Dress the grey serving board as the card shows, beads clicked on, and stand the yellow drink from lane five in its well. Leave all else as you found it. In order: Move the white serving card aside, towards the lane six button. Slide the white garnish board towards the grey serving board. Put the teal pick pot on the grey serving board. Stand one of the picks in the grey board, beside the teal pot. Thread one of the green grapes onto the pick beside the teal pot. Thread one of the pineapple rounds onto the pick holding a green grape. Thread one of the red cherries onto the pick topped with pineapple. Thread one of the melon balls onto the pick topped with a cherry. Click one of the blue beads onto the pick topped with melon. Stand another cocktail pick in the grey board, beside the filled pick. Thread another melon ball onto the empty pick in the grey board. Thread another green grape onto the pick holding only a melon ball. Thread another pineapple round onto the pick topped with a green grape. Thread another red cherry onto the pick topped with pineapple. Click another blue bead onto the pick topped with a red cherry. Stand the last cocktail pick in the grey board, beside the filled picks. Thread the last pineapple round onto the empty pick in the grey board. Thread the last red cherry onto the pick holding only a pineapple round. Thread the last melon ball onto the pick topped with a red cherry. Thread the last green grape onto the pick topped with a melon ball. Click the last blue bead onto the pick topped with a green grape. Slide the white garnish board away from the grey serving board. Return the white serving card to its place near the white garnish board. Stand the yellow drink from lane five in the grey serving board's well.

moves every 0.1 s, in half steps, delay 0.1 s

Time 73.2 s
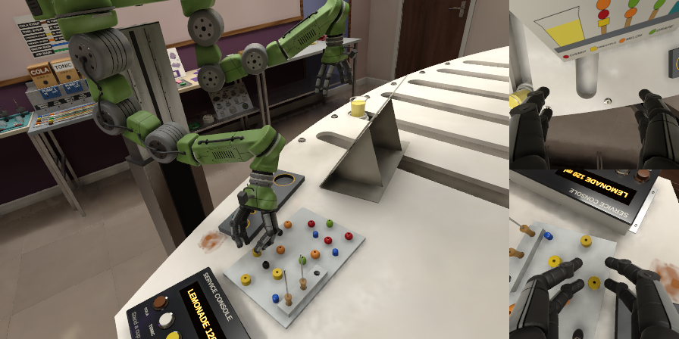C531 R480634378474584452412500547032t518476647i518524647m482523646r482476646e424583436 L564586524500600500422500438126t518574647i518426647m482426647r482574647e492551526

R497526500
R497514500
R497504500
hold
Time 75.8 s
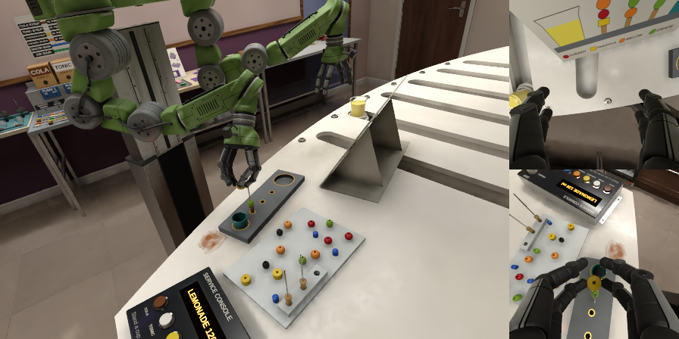C531 R474605409478584450408501540017t518484647i518516647m482518648r482482647e412568446 L564586524500600500422500438126t518574647i518426647m482426647r482574647e492551526

hold
Rm500494498
R497498503r500506498
R504500517
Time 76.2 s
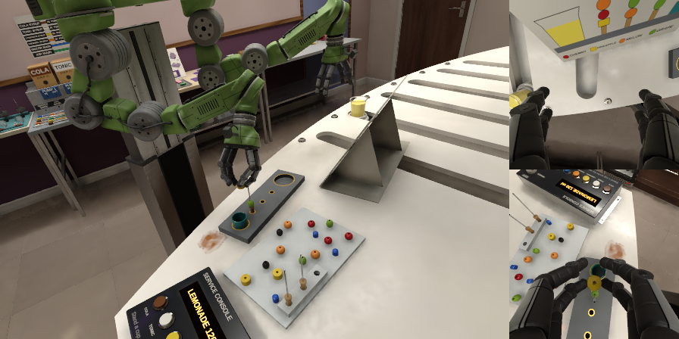C531 R474605409478584450409500541017t518484647i518516647m482518647r482482647e412568446 L564586524500600500422500438126t518574647i518426647m482426647r482574647e492551526

R510502531r500507497
R513504536m500493497
R513504531r500507497
R506506520
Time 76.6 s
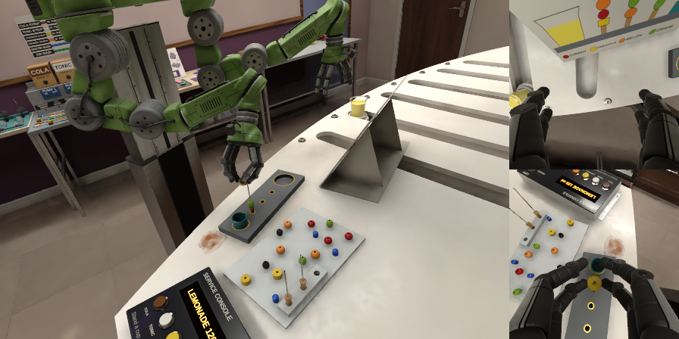C531 R476606415478584450409500541017t518484647i518516647m482518647r482482647e415567447 L564586524500600500422500438126t518574647i518426647m482426647r482574647e492551526

R502508507m500492497r500508497
R497514500
R496522499
R496534499
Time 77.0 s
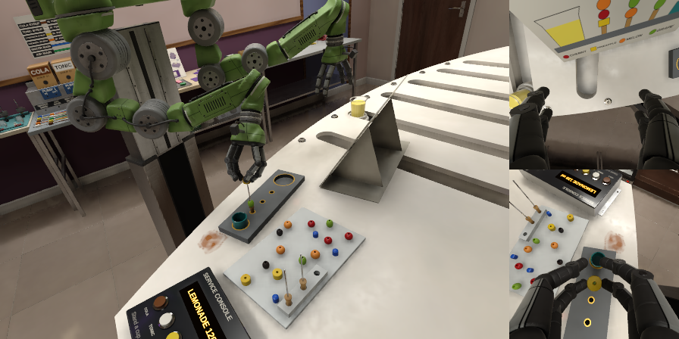C531 R477608417478584450409500541017t518484647i518516647m482517647r482482646e415569447 L564586524500600500422500438126t518574647i518426647m482426647r482574647e492551526

R497542500r500509498
R497550500m500491497
R497552500
R497544500
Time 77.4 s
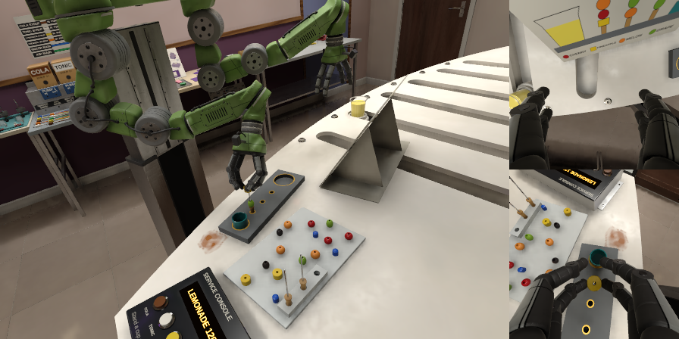C531 R477616417477584450409500541017t518484647i518516647m482517647r482482647e415574447 L564586524500600500422500438126t518574647i518426647m482426647r482574647e492551526

R497532500r500510497
R497516500
R497506500m500490497
Rr500510496
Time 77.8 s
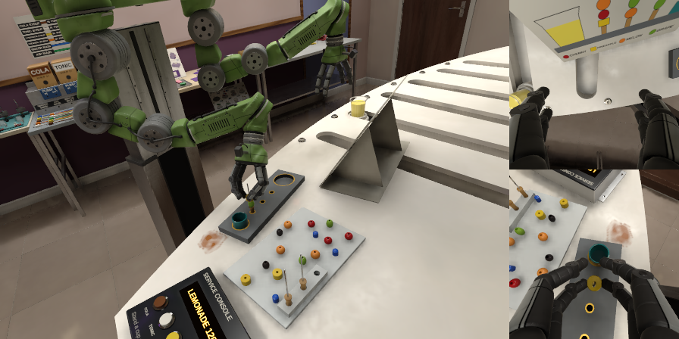C531 R477623417477584450409500541017t518484647i518516647m482517647r482483647e415579447 L564586524500600500422500438126t518574647i518426647m482426647r482574647e492551526

hold
Rr500511496
Rm500489497
Rt500494500i500506500m500495497r500505497
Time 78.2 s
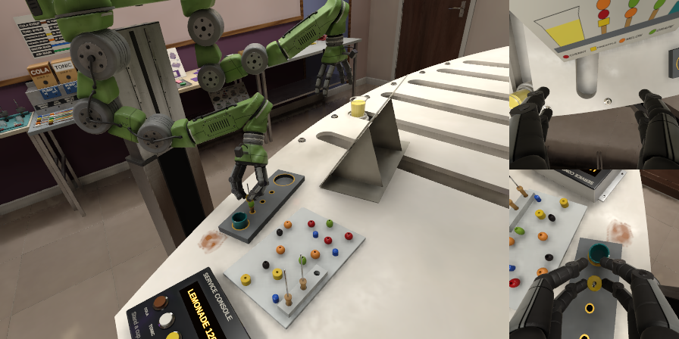C531 R478623417478584450409500541017t518484647i518516647m482518647r482483647e415579447 L564586524500600500422500438126t518574647i518426647m482426647r482574647e492551526

R497498500t500490500i500510500m500501498r500499497
R497496500m500502497r500497497
R497494500m500503498r500496498
R496490499m500504500r500496500
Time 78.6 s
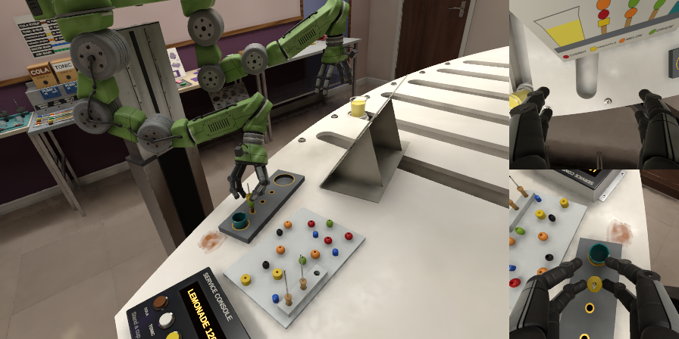C531 R478623417478584450409500541034t518475647i518525647m482519645r482481644e415579447 L564586524500600500422500438126t518574647i518426647m482426647r482574647e492551526

R496486499m500505502r500495502
R497470500m500505502r500495502
R497444500
R508426494500498500500r500498501
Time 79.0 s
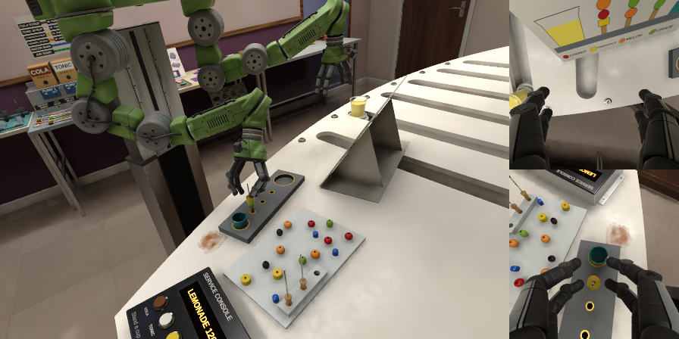C531 R477618417478584450409500541036t518474647i518526647m482524646r482475646e414577447 L564586524500600500422500438126t518574647i518426647m482426647r482574647e492551526

R526424486500494500500
R553446475500488500500e548464495
R579484464500480500500e563490493 Le501498499
R592520457500476500500e569516490 Le500496500
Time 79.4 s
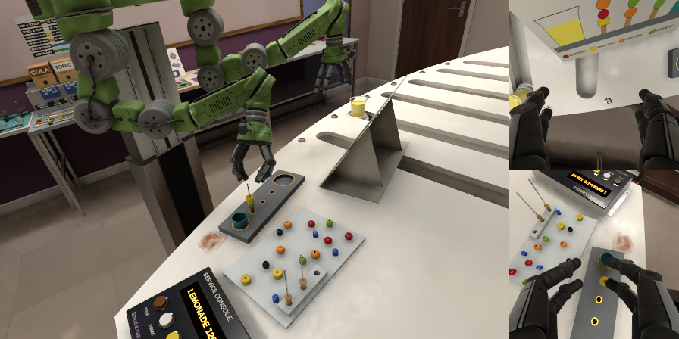C531 R488606412482584449406499533037t518474647i518526647m482525646r482474646e423568446 L564586524500600500422500438126t518574647i518426647m482426647r482574647e492551526

R594544457499476499500
R589554460500476497500
R585560461500476497500
R581560463500476494500
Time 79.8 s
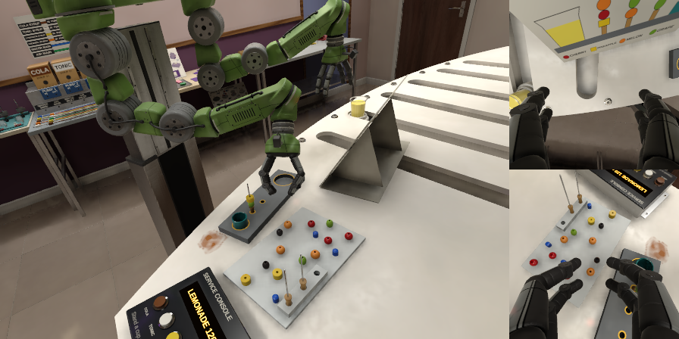C531 R507616404489584447402498518037t518474647i518526647m482525646r482474646e437572444 L564586524500600500422500438126t518574647i518426647m482426647r482574647e491551526

R575562466500476494500
R557558474501482496500
R533550484501490496500
R511536494
